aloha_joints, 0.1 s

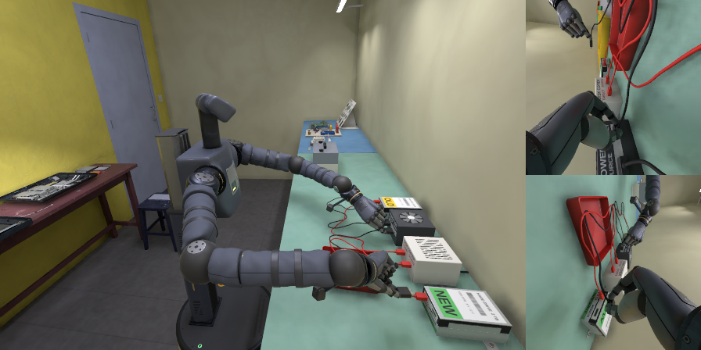R joints 71 74 -67 75 128 -55 -117, 617 -460 107, 72 -3 -69, 5 100 0, 2, tips 13 34 125, 16 56 126, 7 45 62, -10 44 56, -22 42 51. L joints 73 9 -79 69 54 -31 -34, 698 -114 50, 73 -7 -68, -2 99 -13, 3, tips 14 -33 124, 17 -56 124, 6 -45 63, -10 -43 56, -22 -41 51. Torso joints 585. Base. Camera 392 -987 627, -14 92 -37, 99 12 -6
[1.279, 0.161, -1.375, 1.209, 0.938, -0.545, -0.594, 0.03, 0.014, -0.033, 0.124, 0.017, -0.056, 0.124, 0.006, -0.045, 0.063, -0.010, -0.043, 0.056, -0.022, -0.041, 0.051, 1.233, 1.293, -1.165, 1.311, 2.241, -0.962, -2.046, 0.02, 0.013, 0.034, 0.125, 0.016, 0.056, 0.126, 0.007, 0.045, 0.062, -0.010, 0.044, 0.056, -0.022, 0.042, 0.051, 0.585, 0.000, 0.000, 0.000]

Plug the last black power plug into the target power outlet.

[1.284, 0.145, -1.379, 1.151, 0.952, -0.524, -0.622, 0.00, 0.019, -0.064, 0.109, 0.023, -0.027, 0.108, 0.006, -0.045, 0.063, -0.010, -0.043, 0.056, -0.022, -0.041, 0.051, 1.234, 1.281, -1.166, 1.294, 2.238, -0.966, -2.048, 0.00, 0.016, 0.052, 0.119, 0.019, 0.040, 0.119, 0.006, 0.045, 0.062, -0.010, 0.043, 0.056, -0.021, 0.042, 0.051, 0.585, 0.000, 0.000, 0.001]
